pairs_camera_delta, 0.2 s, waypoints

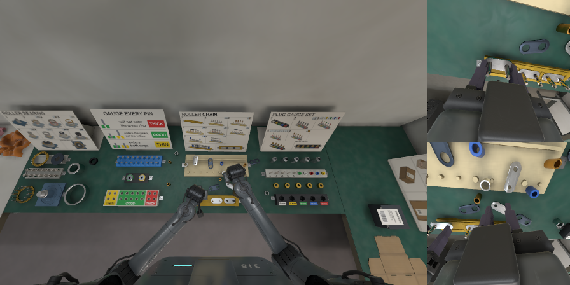R 99 212 846, 0 36 93, 97 -24 9, 29. L -79 307 831, 0 36 93, 100 1 0, 50. Base. Head 0 69. Camera 950, 0 -36 -93

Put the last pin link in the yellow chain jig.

R: position x=+0 y=+0 z=+0 | L: position x=+6 y=+10 z=-2 grip=-8 | base forward=+0 left=+0 turn_left=+0.0
